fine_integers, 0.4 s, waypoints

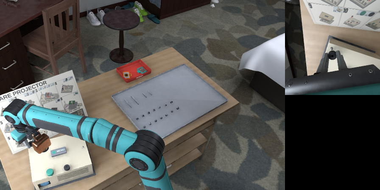R 764 159 136, 0 0 -100, -4 -100 0, 24. Camera -11 498 1216, 35 -60 -72, -83 -55 6
76386,15904,13571,31381,-643,-76,2400

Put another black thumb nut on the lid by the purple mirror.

76470,15716,13596,31378,-657,-79,1197
